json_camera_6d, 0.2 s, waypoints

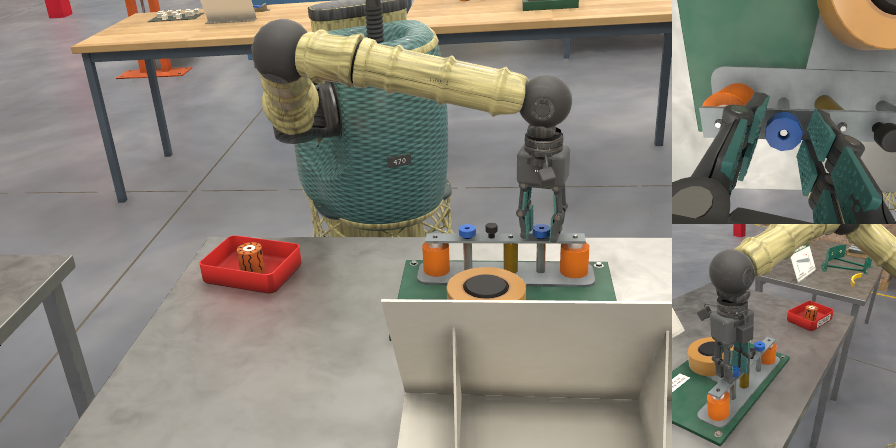R 369 3 1386, 9 89 44, -90 -12 43, 38. Camera 754, -10 -89 -44
{"arm": {"position": [0.369, 0.003, 1.386], "rotation": [-0.434, 0.437, -0.788, -0.896, -0.118, 0.428], "gripper": 0.038}}

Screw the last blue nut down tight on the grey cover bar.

{"arm": {"position": [0.368, -0.004, 1.383], "rotation": [-0.439, 0.434, -0.786, -0.894, -0.121, 0.432], "gripper": 0.038}}
